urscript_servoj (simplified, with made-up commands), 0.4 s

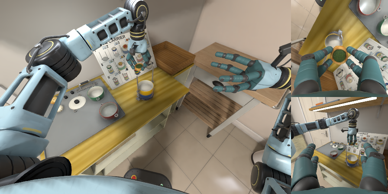R joints 25 26 11 113 -69 88 -127, 441 -156 354, 12 99 -7, 99 -13 -3, 112, tips 19 -66 131, 19 66 131, -19 66 131, -19 -66 131. L joints 95 21 -80 61 -91 103 128, 579 139 235, -1 0 -100, 3 100 0, 31, tips 18 24 131, 19 -23 130, -19 -26 131, -19 25 131. Torso joints 731. Base. Camera 129 14 565, 61 12 -78, 20 -98 0
right: servoj([0.4344, 0.4616, 0.2002, 1.9773, -1.2119, 1.5338, -2.2210])
right: rq_move(0)
right: set_thumb([0.019, -0.066, 0.131])
right: set_index([0.019, 0.066, 0.131])
right: set_middle([-0.019, 0.066, 0.131])
right: set_ring([-0.019, -0.066, 0.131])
left: servoj([1.6651, 0.3704, -1.3952, 1.0684, -1.5898, 1.8046, 2.2422])
left: rq_move(184)
left: set_thumb([0.018, 0.024, 0.131])
left: set_index([0.019, -0.023, 0.130])
left: set_middle([-0.019, -0.026, 0.131])
left: set_ring([-0.019, 0.025, 0.131])
set_torso([0.731])
set_base([0.000, 0.000, 0.0000])

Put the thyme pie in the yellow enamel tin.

left: servoj([1.6645, 0.2210, -1.4105, 0.8916, -1.6124, 1.7678, 2.2467])
left: rq_move(190)
left: set_thumb([0.018, 0.023, 0.130])
left: set_index([0.019, -0.021, 0.130])
left: set_middle([-0.019, -0.023, 0.130])
left: set_ring([-0.019, 0.021, 0.130])
set_base([0.000, 0.000, -0.0004])
